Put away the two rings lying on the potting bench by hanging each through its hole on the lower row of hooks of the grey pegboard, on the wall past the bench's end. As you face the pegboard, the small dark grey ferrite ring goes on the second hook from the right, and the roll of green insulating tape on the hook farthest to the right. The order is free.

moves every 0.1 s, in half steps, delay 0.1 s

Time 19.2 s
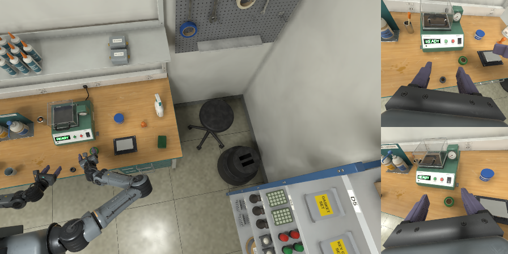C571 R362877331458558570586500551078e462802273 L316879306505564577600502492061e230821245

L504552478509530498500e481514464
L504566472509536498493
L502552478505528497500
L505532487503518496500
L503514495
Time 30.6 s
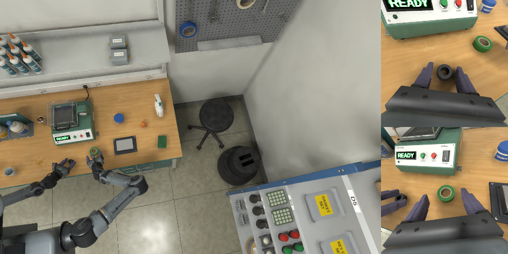C571 R358920337458558570586500551078e453838277 L315935327526560576595500468054e236857241

hold
hold
hold
hold
L500496500
L500480498
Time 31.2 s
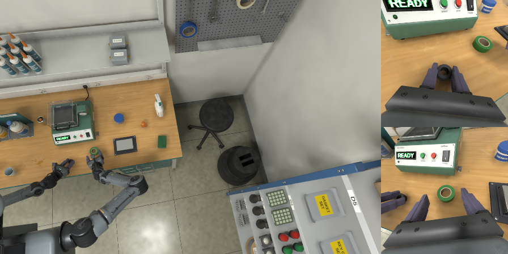C571 R358920337458558570586500551078e453838277 L315935327526560576595500468035e236857241

L499460496
L495434493e467470502
L496412491
L498400491500502500500
L504396493
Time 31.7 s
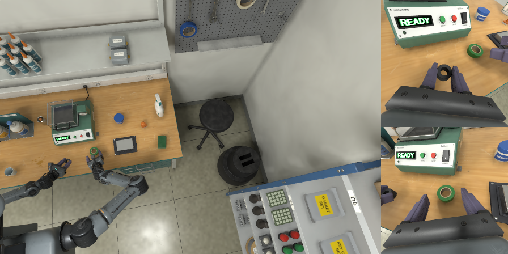C571 R358920337458558570586500551078e453838277 L314918325526560576595500468035e227849241

L510392500502506498500
L517392507502508498500
L522396513502510498500
L527398518502512498500
L533398521502512498500
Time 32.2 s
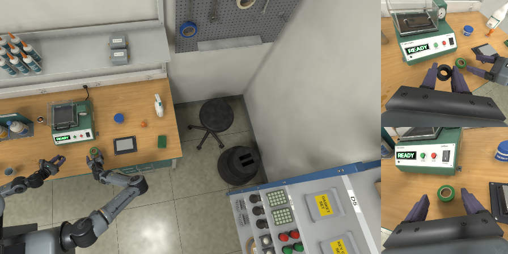C571 R358920337458558570586500551078e453838277 L318889326532558575592500461035e222839244

L536398524502514498500
L540402526502516498500e515456546
L539404528504516499500e519452547
L539404530505516497500
L541404529503516496500
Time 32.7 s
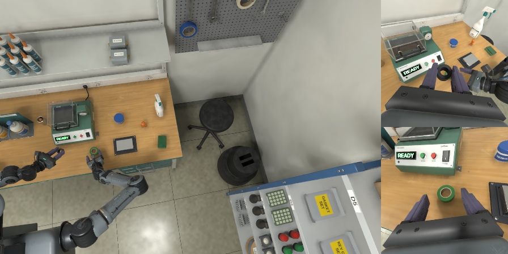C571 R358920337458558570586500551078e453838277 L328862333543555572586500449035e227828256

L540406526502516498500
L536416525504514499500
L527436520502510498500
L518458512502508498500
L509478506
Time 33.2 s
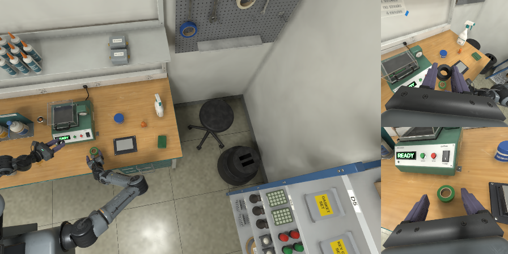C571 R358920337458558570586500551078e453838277 L338840339552552567579500438035e233818264

L502494500
hold
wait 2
L500500500
R497504505
R491514516
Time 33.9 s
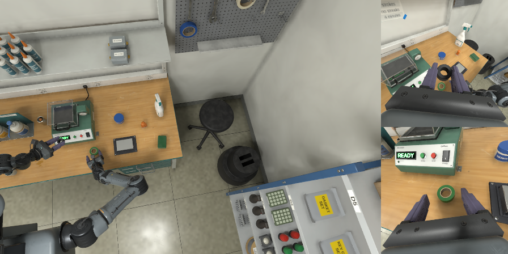C571 R358920337458558570586500551078e452838277 L338838339553552567578500438035e233818264

R482526529
R474536540
R476540538500500498500
R482540527
R491536516
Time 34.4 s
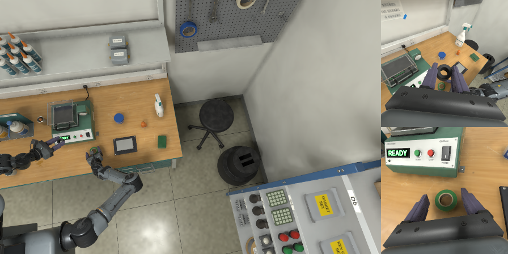C571 R353930346458558570586500552078e443844281 L338838340553552567578500438035e233818264

R496532509
R499522506
R498510502
hold
hold
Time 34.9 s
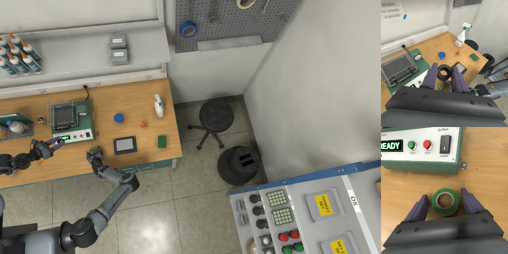C571 R352935348458558570586500552078e439847281 L338838339553552567578500438035e233818264

R502500500500500500470
hold
hold
hold
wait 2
R500490500
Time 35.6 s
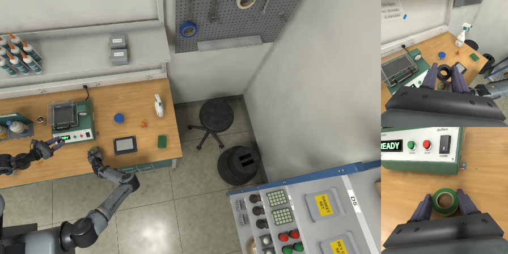C571 R352935348458558570586500552061e439847281 L338838339553552567578500438035e233818264

R501474496
R503450495e525470507
R505426493
R507410493
R508402491
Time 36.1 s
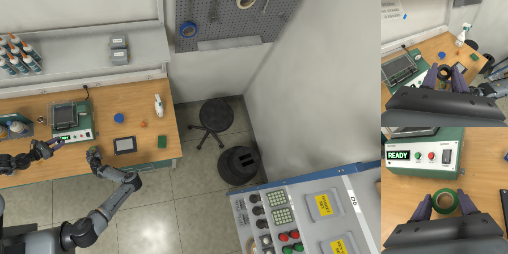C571 R353921346458558570586499551061e447838281 L338838339553552567578500438035e233818264

R511400498502502500500
R517400507502506500500
R521402518502508502500
R525402527502510502500e527452497
R530406534502512500500e523452498
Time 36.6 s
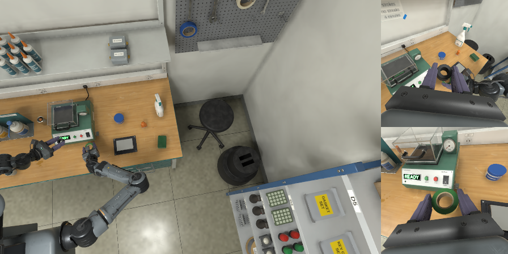C571 R357897347461557572588500548061e456829279 L338838339553552567578500438035e233818264

R533408539502514500500e516458499
R534412544504516501500
R536414546504516501500
R537414548502516500500
R539414549502516500500
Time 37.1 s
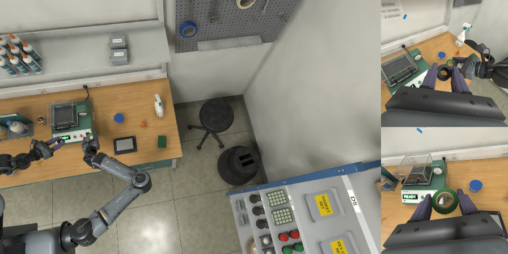C571 R367869359471554579594499535061e461816279 L338838339553552567578500438035e233818264

R537418548504516501500
R536422546504516503500
R529436536502514502500
R521454527502510500500
R509474514502506498500
